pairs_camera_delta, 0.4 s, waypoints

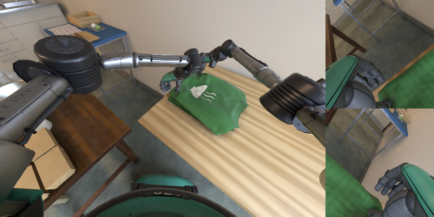R 202 -234 679, -3 41 91, -77 -59 24, 34, tips 15 21 125, 21 70 125, 4 70 125, -13 71 122, -28 72 109. L 52 -101 578, 6 63 77, 70 52 -48, 31, tips 15 -24 124, 21 -70 125, 4 -70 125, -13 -71 122, -27 -72 109. Base. Head 3 46. Camera 1278, -1 -60 -80

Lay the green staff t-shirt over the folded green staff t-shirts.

R: position x=+11 y=-33 z=-53 rotation rx=-1.2 ry=+0.0 rz=+0.0 grip=-2 thumb thumb_x=+0 thumb_y=+2 thumb_z=-1 index index_x=+0 index_y=+0 index_z=+0 middle middle_x=+0 middle_y=+0 middle_z=+0 ring ring_x=+0 ring_y=+0 ring_z=+0 little little_x=+0 little_y=+0 little_z=+0 | L: position x=+0 y=-28 z=-47 rotation rx=-0.2 ry=+1.1 rz=+1.5 thumb thumb_x=+1 thumb_y=+0 thumb_z=+0 index index_x=+0 index_y=+0 index_z=+0 middle middle_x=+0 middle_y=+0 middle_z=+0 ring ring_x=+0 ring_y=+1 ring_z=+0 little little_x=+0 little_y=+0 little_z=+0 | base forward=+0 left=+0 turn_left=+0.0
